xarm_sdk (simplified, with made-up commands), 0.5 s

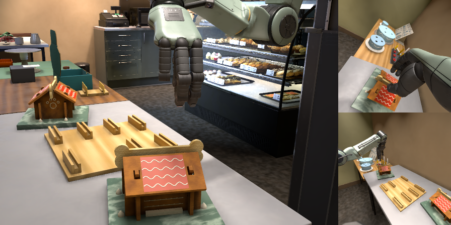R 566 139 220, 3 4 -100, 34 94 5, 35, tips 19 29 149, 31 83 150, 8 83 150, -13 49 80. Camera 898 668 371, -47 -83 -29, -87 49 1
arm.set_servo_cartesian([566.4, 138.6, 219.8, 177.2, 0.5, 159.9])
arm.set_gripper_position(260)
arm.move_thumb(18.9, 29.1, 148.9)
arm.move_index(30.9, 83.3, 150.1)
arm.move_middle(7.9, 83.5, 149.9)
arm.move_ring(-13.3, 48.5, 79.5)

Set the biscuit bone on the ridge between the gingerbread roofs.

arm.set_servo_cartesian([540.5, 132.5, 243.5, 177.5, 0.0, 160.0])
arm.set_gripper_position(365)
arm.move_thumb(19.0, 22.5, 148.9)
arm.move_index(30.9, 89.8, 150.1)
arm.move_middle(7.9, 89.8, 149.9)
arm.move_ring(-13.3, 48.7, 79.1)
